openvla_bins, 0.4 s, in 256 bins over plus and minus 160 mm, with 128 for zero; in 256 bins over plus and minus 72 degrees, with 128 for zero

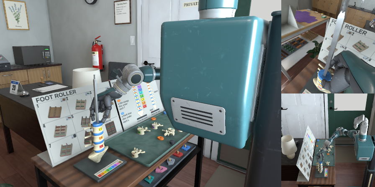R -167 100 799, -19 97 -14, -90 -11 43, 19, tips 14 25 124, 15 71 125, 6 45 63, -10 43 56, -22 42 51. Base. Camera 522, -1 -96 -27

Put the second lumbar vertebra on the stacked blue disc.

154 96 169 128 129 128 90 129 120 128 128 135 128 128 128 135 128 127 132 127 127 130 128 128 128
